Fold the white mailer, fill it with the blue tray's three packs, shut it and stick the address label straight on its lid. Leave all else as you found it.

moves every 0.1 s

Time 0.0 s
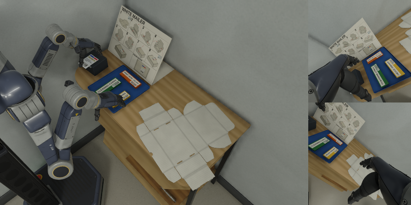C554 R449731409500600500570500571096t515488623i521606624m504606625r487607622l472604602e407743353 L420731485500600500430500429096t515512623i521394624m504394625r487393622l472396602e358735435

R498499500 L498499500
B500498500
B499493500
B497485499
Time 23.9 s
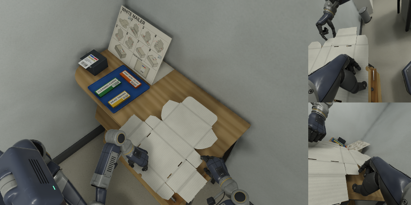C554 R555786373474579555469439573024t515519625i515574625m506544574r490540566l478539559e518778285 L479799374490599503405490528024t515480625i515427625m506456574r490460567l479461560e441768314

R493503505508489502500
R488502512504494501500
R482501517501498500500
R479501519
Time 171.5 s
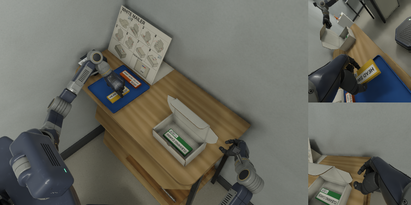C554 R573754379450567555574500568013t515527624i516567625m507543574r490541566l479539559e535748275 L449781471515598514431500573030t514485624i515426625m506455563r490458556l478458551e383762433

hold
hold
hold
L501485491500499500500
L504472484500496500500e495492502
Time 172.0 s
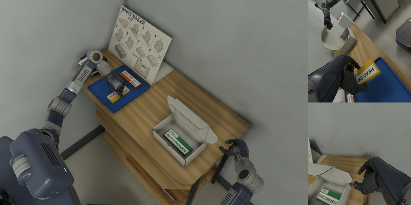C554 R573754379450567555574500568013t515527624i516567625m507543574r490541566l479539559e535748275 L450777469515598514430500572030t514485624i515426625m506455563r490458556l478458551e383762433

L513476480500488500500e491494501
L522489479500480500500
L527496480500475500500
L530499481500473500500
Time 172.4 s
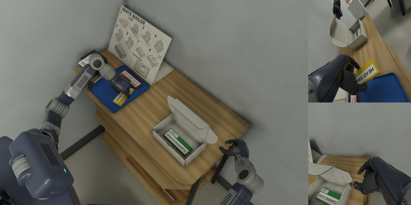C554 R573753379450567555574500568013t515527624i516567625m507543574r490541566l479539559e535748275 L458773462510598518414499551030t514485624i515426625m506455563r490458556l478458551e380763432

L530499480500473499500
L529498480500473499500
L529498480500473500500e513500501
L530498480500473500500e517495503
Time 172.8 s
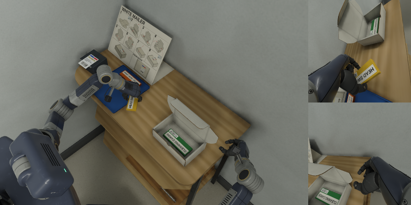C554 R573754379450567555574500568013t515527624i516567625m507543574r490541566l479539559e535748275 L473772453501598521400499507030t514485624i515426625m506455563r490458556l478458551e385765431

L530498480500473499500e522494503
L530498480500474499500
L531498477500476499500
L532499473500479499500
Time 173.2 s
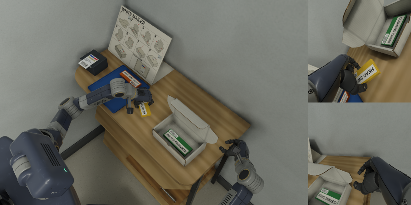C554 R573754379450567555574500568013t515527624i516567625m507543574r490541566l479539559e535748275 L487772443494598520405500470030t514485624i515426625m506455563r490458556l478458551e397762432

L533499468500483500500
L534499464500486500500e543486494
L535499462500488500500
L535499462500489500500
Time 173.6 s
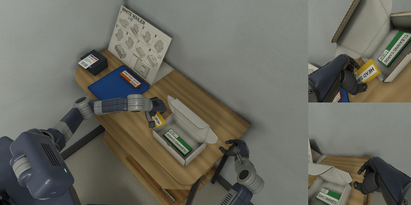C554 R573754379450567555574500568013t515527624i516567625m507543574r490541566l479539559e535748275 L502772427490598518413500451030t514485624i515426625m506455563r490458556l478458551e416757429

L535500462500489500500
L535500463501489499500
L534501464501489499500e543486473
L531503467500490500500
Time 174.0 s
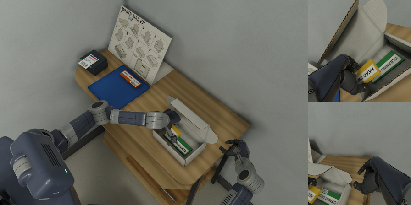C554 R573754379450567555574500568013t515527624i516567625m507543574r490541566l479539559e535748275 L518772411487598516423500436030t514485624i515426625m506455563r490458556l478458551e436752419

L524512477500494500500
L517522486500497500500
L512527493
L509526496500500499500
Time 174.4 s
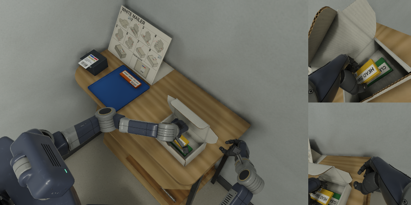C554 R573754379450567555574500568013t515527624i516567625m507543574r490541566l479539559e535748275 L526782405485598515426499433030t514485624i515426625m506455563r490458556l478458551e444753411

L505521498
L501515499
L499512499
L499510500
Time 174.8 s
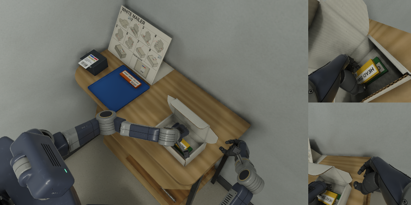C554 R573754379450567555574500568013t515527624i516567625m507543574r490541566l479539559e535748275 L527789405486598516426500433030t514485624i515426625m506455563r490458556l478458551e444757409

L499506501
L498502501
hold
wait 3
L498499501
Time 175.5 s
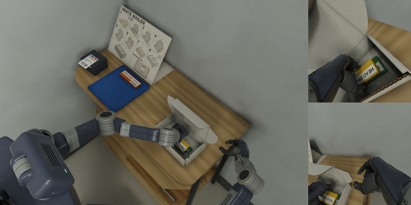C554 R573754379450567555574500568013t515527624i516567625m507543574r490541566l479539559e535748275 L527790405486598516426500433030t514485624i515426625m506455563r490458556l478458551e443758409

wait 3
Lt500492499i501508499
Lt500501500i500501500
Lt500502500i500499500
Lt500502500i500497500
Lt500503500i500496500
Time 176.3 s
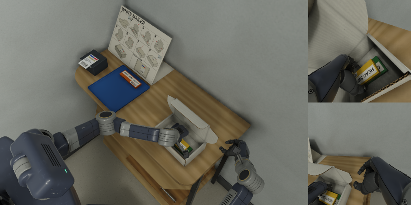C554 R573754379450567555574500568013t515527624i516567625m507543574r490541566l479539559e535748275 L527790405486598516426500433033t514487624i515424625m506455563r490458556l478458551e443758409

Lt500507500i500491500m500501503r500501502l500501501
Lt500510500i500488500m500501507r501503503l501502505
Lt501506500m500501508r500502506l500501503
Lm500500506r500501504l501502505
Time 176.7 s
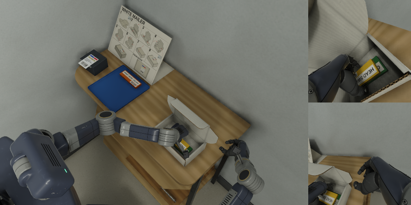C554 R573754379450567555574500568013t515527624i516567625m507543574r490541566l479539559e535748275 L527790405486598516426500433047t514496624i515412625m506457569r490460560l478460555e443758409

Lm500500505r500500503l500501504
L498498500r500500502
L498494500r500500502
L497485500m500500501r500500502l501500501e502490502
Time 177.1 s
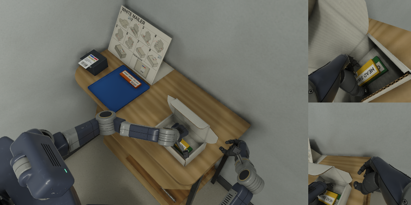C554 R573754379450567555574500568013t515527624i516567625m507543574r490541566l479539559e535748275 L527790405486598516426500433048t515496624i515411625m506457573r490460563l478461558e443758410

L495476499r500500502l501500501e502487503
L492469501r500500502e501486504
L488464503e499485506
L480469511e491488513
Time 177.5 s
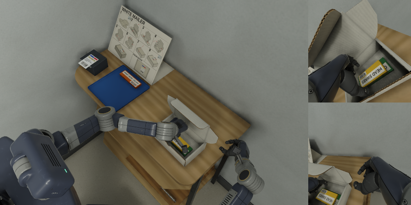C554 R573754379450567555574500568013t515527624i516567625m507543574r490541566l479539559e535748275 L524777406486598516426500433048t515496624i515411625m506457574r490460566l479461559e443751412

L471482524e479499521
L465492535e471505525
L463497538e466508525
L462498538e464508523
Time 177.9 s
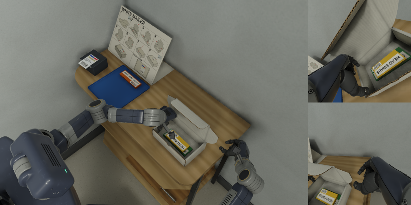C554 R573754379450567555574500568013t515527624i516567625m507543574r490541566l479539559e535748275 L510772419486598516426500433048t515496624i515411625m506457574r490460566l479461559e431752422

L462498538e463508520
L463498538e463507517
L464499539e463507514
L468500541e466506511
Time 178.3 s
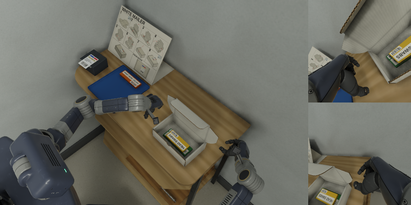C554 R573754379450567555574500568013t515527624i516567625m507543574r490541566l479539559e535748275 L496771434486598516426500433048t515496624i515411625m506457574r490460566l479461559e414756430

L473501542500499500500e470505508
L477502542e475504505
L479503543e478503504
L480504544e480502503
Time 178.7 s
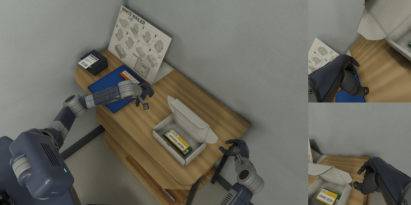C554 R573754379450567555574500568013t515527624i516567625m507543574r490541566l479539559e535748275 L484772455486598515426500433048t515496624i515411625m506457574r490460566l479461559e402758433

L481503544e483499503
L481503544
L480503543500499500500
L480503543
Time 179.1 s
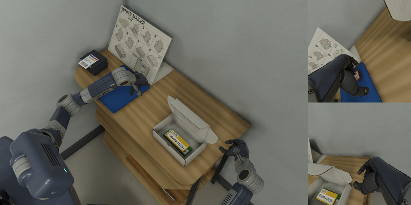C554 R573754379450567555574500568013t515527624i516567625m507543574r490541566l479539559e535748275 L476774475486598515427499432048t515496624i515411625m506457574r490460566l479461559e395758434

L481503543
L481504543
L481503543e497492502
L481503543e499488503
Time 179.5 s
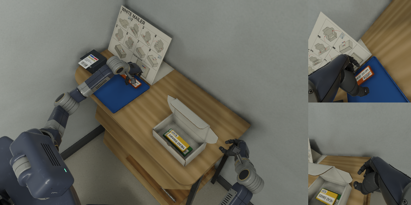C554 R573754379450567555574500568013t515527624i516567625m507543574r490541566l479539559e535748275 L468776494486598514427499432048t515496624i515411625m506457574r490460566l479461559e393756435

L480503543
L485502533
L493500515
hold
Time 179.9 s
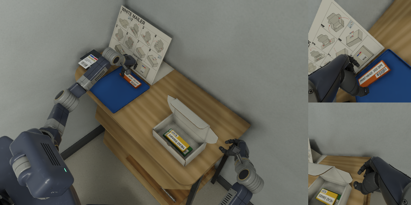C554 R573754379450567555574500568013t515527624i516567625m507543574r490541566l479539559e535748275 L462777508486598514427499432048t515496624i515411625m506457574r490460566l479461559e394752436

L500499498
hold
hold
hold
L500499498
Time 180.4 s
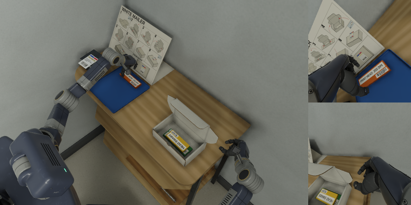C554 R573754379450567555574500568013t515527624i516567625m507543574r490541566l479539559e535748275 L462777508486598515427500432048t515496624i515411625m506457574r490460566l479461559e394752436

hold
hold
hold
L500511499t500499500i500501500
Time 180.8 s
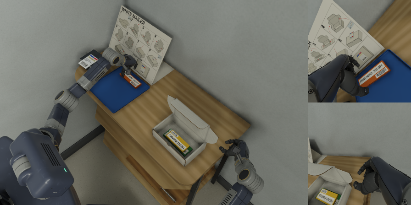C554 R573754379450567555574500568013t515527624i516567625m507543574r490541566l479539559e535748275 L462777508486598515427500432048t515496624i515411625m506457574r490460566l479461559e394752436

L500523499500499500500t500494500i501506500m500500499r500499499l500500499
L499525499t500497500i500503500m500500501r500499500l500501500
L499521500t500496500i500504500m499500500l500501500
L499518499t500491500i500509500m500500498r500500499l500500499
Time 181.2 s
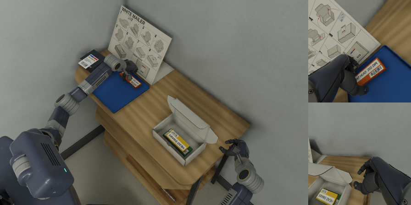C554 R573754379450567555574500568013t515527624i516567625m507543574r490541566l479539559e535748275 L462788508485598515427500431041t515492624i515416625m506457574r490459565l479461559e393757434

L499515498t500499500i500499500m500499500r500500501l500499500
L497509497i500497500m500500501
L496504496i500495500
L497504497
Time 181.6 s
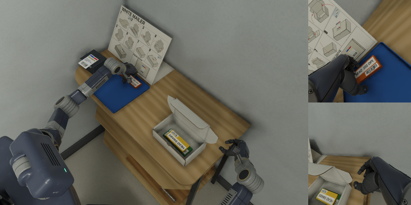C554 R573754379450567555574500568013t515527624i516567625m507543574r490541566l479539559e535748275 L461792507486598515427500431040t515491624i515415625m506456574r490459566l478461559e392761433

L498505499
L499504499
hold
hold
Lt500495500i500504500
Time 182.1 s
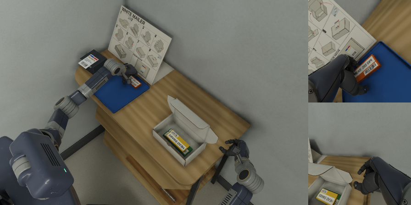C554 R573754379450567555574500568013t515527624i516567625m507543574r490541566l479539559e535748275 L461793507486598515427500431041t515491624i515415625m506457575r490459566l478460559e392762433

L500501500t500487500i500512500
hold
L500501500t500495500i500507500
L500501501t501496499i501505499m500500499r500500499
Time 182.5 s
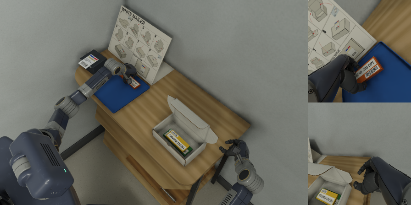C554 R573754379450567555574500568013t515527624i516567625m507543574r490541566l479539559e535748275 L461793507486598515427500431027t514482625i515423625m506457574r490459566l478460559e392761433

Lt501491498i501510498m500500497r500500497l501500498
L500500500t502486498i502513498
L500498500m500500497r500500497l501500497
L500491500t501486498i502514498m500500497r500500497
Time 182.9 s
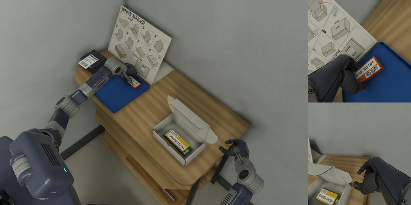C554 R573754379450567555574500568013t515527624i516567625m507543574r490541566l479539559e535748275 L462793508485598515427499431024t515480624i516425625m506457571r490459563l479460557e393761433

L500482499i501515498m500500497r500500497l500500498
L500473499m501500497r500500497l500500498
L499470499m501500497r500500497l500500498e502482505
L499479499
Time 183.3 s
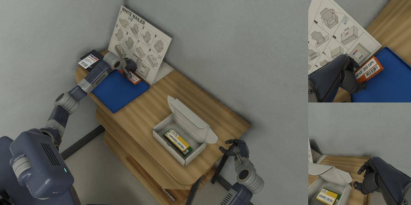C554 R573754379450567555574500568013t515527624i516567625m507543574r490541566l479539559e535748275 L462782508486598515427500431024t515480624i515426626m507457567r490460559l479460554e393756435

Li502514497m500500497r500499497l500499498
hold
hold
L501484489m500499498r499499499l500499498
L503471477
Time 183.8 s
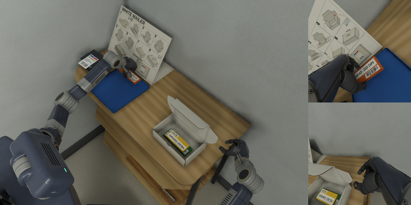C554 R573754379450567555574500568013t515527624i516567625m507543574r490541566l479539559e535748275 L462781507485598514427499431024t515480624i515426625m507457565r490459557l478459552e393754435

L509475465
L515489456m500499499r500499499
L519497451500501500500e501507498
L520499450e504506498
